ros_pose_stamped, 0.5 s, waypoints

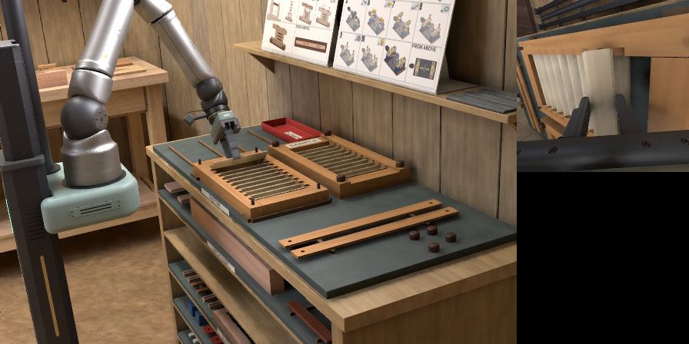R 417 -43 77, 0 -64 -77, 0 77 -64, 32. Base. Camera -214 -1687 640, 37 87 -33, 91 -42 -8
pose: {position: {x: 0.4172, y: -0.0428, z: 0.0775}, orientation: {x: -0.001, y: 0.940, z: -0.342, w: 0.000}}
gripper: {position: 0.0323}
base: {forward: 0.0000, left: 0.0000, turn_left: 0.000}

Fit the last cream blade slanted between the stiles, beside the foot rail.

pose: {position: {x: 0.4177, y: -0.0289, z: 0.0614}, orientation: {x: -0.001, y: 0.947, z: -0.323, w: 0.000}}
gripper: {position: 0.0224}
